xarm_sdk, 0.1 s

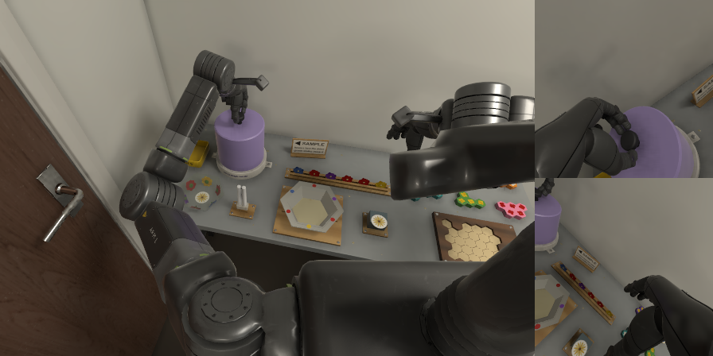R 403 -120 278, 0 0 -100, 100 0 0, 96, tips 15 -12 123, 21 106 124, 4 106 125, -13 107 122, -28 104 102. L 628 256 197, 0 0 -100, -98 20 0, 31, tips 15 -23 125, 24 -69 126, 7 -68 126, -10 -40 66, -21 -39 60. Base. Camera -50 188 741, 63 -2 -78, 0 -100 3
right.set_servo_cartesian([402.9, -119.5, 277.6, -179.8, 0.1, 90.0])
right.set_gripper_position(850)
right.move_thumb(14.9, -12.0, 123.1)
right.move_index(21.1, 105.6, 124.2)
right.move_middle(3.9, 106.3, 125.3)
right.move_ring(-12.5, 106.7, 121.6)
right.move_little(-28.2, 104.4, 102.2)
left.set_servo_cartesian([627.9, 255.5, 197.4, -179.8, -0.1, -101.4])
left.set_gripper_position(274)
left.move_thumb(15.0, -22.8, 124.6)
left.move_index(23.7, -69.1, 125.7)
left.move_middle(6.7, -68.4, 125.5)
left.move_ring(-10.0, -40.1, 65.8)
left.move_little(-21.3, -38.9, 59.7)
base.move(0.0, 0.0, 0.0)

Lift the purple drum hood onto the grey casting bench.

right.set_servo_cartesian([402.8, -119.6, 277.6, -179.9, 0.1, 90.0])
left.set_servo_cartesian([627.8, 255.7, 194.5, -179.8, -0.1, -101.4])
left.set_gripper_position(92)
left.move_thumb(15.0, -27.8, 124.2)
left.move_index(23.6, -64.3, 125.6)
left.move_middle(6.6, -64.9, 125.5)
left.move_ring(-10.1, -40.2, 65.4)
left.move_little(-20.6, -38.9, 59.9)
